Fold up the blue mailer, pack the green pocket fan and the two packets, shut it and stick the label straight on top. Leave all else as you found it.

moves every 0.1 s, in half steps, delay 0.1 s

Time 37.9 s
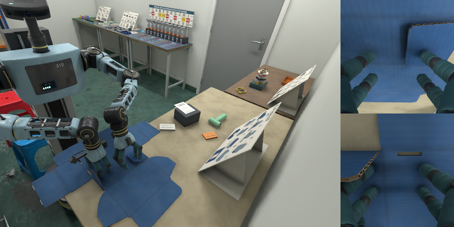C535 R433664370500600500425500566069t519456631i519541631m481542631r481458631e358599359 L466660378527593475567501575068t518543631i519459632m481460631r481541632e452606469

Rt500501501i500514498m500508499r500497500 L520410547489506509500
Rt500507502i500506499m500496501r500505502 L511390567485508513500t500496501
Rt500513502i500484503m500483503r500518503 L490406574488516509500t500491502
Rt500521501i500464502m500467501r500532501 L471442567496528498500t500491502
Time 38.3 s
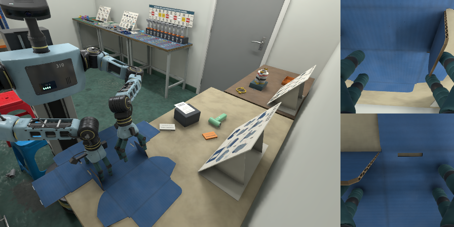C535 R433665370500600500425500566101t519444630i519562629m481559630r481443630e358599359 L469648384523592470568507573095t518560629i519449631m481449631r481550631e456603477

Rt500530499i500450496m500455495r500545495 L453482556507538486500
Rt500519499i500467496m500468496r500532496 L443508549513542479500
Rt500485500i500520499m500520499r500480499 L438518545515544477500e507494524
Rt500475500i500532502m500532502 L436522545517544477500
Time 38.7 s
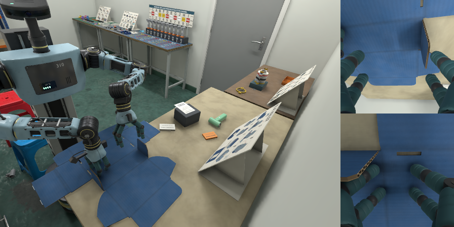C535 R433664370500600500425500566032t519471630i519520629m481519629r481480629e358599359 L463642393522591466579504561086t518552631i519449631m481449631r481550631e460601487

Rt500471499i500529501r500471501 L436522545517546475500
Rt500488499i500518499m500515499r500483499 L438522545517546475500
Rt500499500i500513498m500509499r500494499 L436522545517546475500
Rt500504501i500507499m500503500r500495500 L436522545515546475500
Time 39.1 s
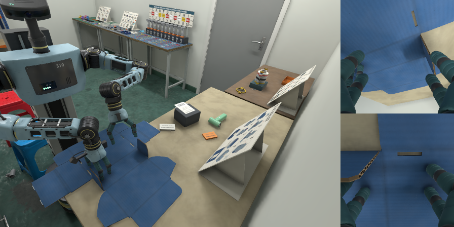C535 R433664370499600500425500566088t519444630i519549631m481549631r481451631e358599359 L454645400526591468591488540086t518551631i519449631m481449631r481550631e461601491

Ri500499500m500499500 L438522545515544475500
Rt500503500m500498500r500497500 L438522545515544475500
L438522545517544475500
L438520545517544475500
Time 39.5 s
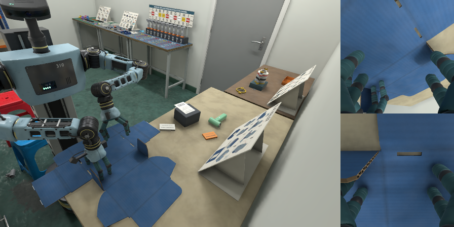C535 R433664370500600500425500566089t519448631i519553631m481552631r481447631e358599359 L445649406531590468595473516086t518551631i519449631m481449631r481550631e461601493

Rt500501500r500499499 L438520545517546477500
Ri500499500m500499500 L438522545515546477500
L438522545515546475500
Rr500501500 L438522545515544475500e499494484
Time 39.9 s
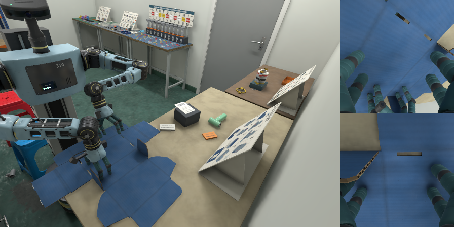C535 R433664370500600500425500566087t519449631i519552631m481552631r481447631e358599359 L435652413535588468591460490086t518551631i519449631m481449631r481550631e461601493

R508486504r500502500 L438520545515544475500
R524464509m500498500 L438520545515544475500
R539466516m500499500 L440522545515544475500
R551490521r500501501 L442524543515544475500
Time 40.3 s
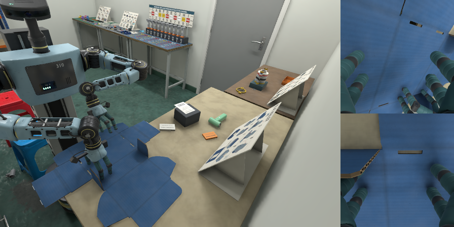C535 R434663370500600500425500566086t519449631i519552631m481551631r481448630e359599360 L426655420539585465580450467086t518551631i519449631m481449631r481550631e461600490

R547520520 L456536530513538479500
R531536514e532510536 L479554511511526487500
R516532507e517508521 L509552486506516492500
L534532468
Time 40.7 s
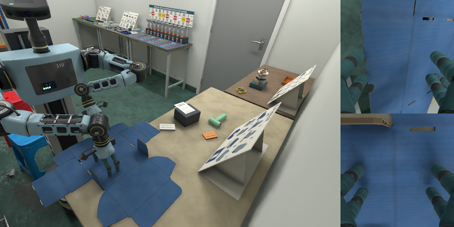C535 R441663373499600501425499566086t519449631i519552631m481551631r481449631e366599366 L419660425542583463564444448086t518551631i519449631m481449631r481550631e459601485

L540500464502502500500
Rm500501500 L531472474504500504500
L521454481506500506500
L515448485508500508500i500505501m500505501
